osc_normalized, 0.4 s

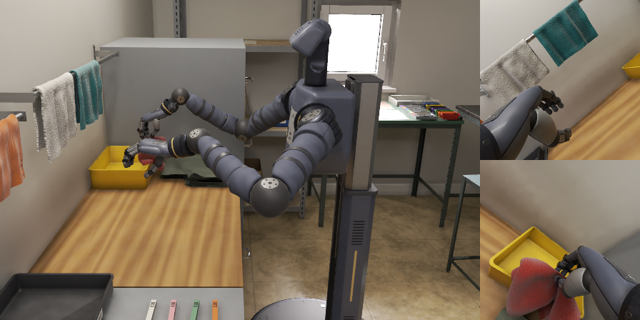R 662 -353 170, 17 0 -99, 99 0 17, 3, tips 15 44 122, 22 61 126, 3 62 126, -13 58 123, -28 56 109. L 598 191 242, 55 -14 -83, -80 20 -56, 44, tips 15 -17 124, 21 -76 125, 4 -77 126, -13 -77 122, -28 -79 109. Base. Camera 330 1514 731, -2 -94 -33, -100 2 1

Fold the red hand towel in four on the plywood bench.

[0.280, 0.004, -0.160, 0.003, -0.073, 0.004, 1.00, 0.000, 0.000, 0.000, 0.000, 0.000, 0.000, 0.000, 0.000, 0.000, 0.000, 0.000, 0.000, 0.000, 0.000, 0.000, 0.000, 0.000, 0.000, 0.000, 0.000, 0.000, 0.09, 0.000, 0.000, 0.000, 0.000, 0.000, 0.000, 0.000, 0.000, 0.000, 0.000, 0.000, 0.000, 0.000, 0.000, 0.000, 0.000, 0.000, 0.000]
